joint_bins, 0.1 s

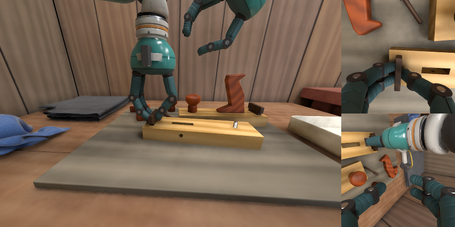R joints 91 83 -46 119 111 -51 -13, 498 -99 226, 26 72 -64, 22 61 76, 38, tips 0 -28 146, 12 27 147, -12 27 147. L joints 115 41 -78 103 -87 88 -18, 449 5 63, 1 3 -100, -26 -96 -3, 4, tips 0 11 145, 12 -11 146, -12 -10 146. Torso joints 390. Base. Head -5 20. Camera 189 -9 156, 94 -9 -34, -10 -100 0

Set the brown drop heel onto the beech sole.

128 128 128 128 128 128 128 76 128 128 128 128 128 128 128 128 128 128 128 128 128 128 128 128 12 128 135 131 128 122 130 128 122 130 128 128 128 128 128 128
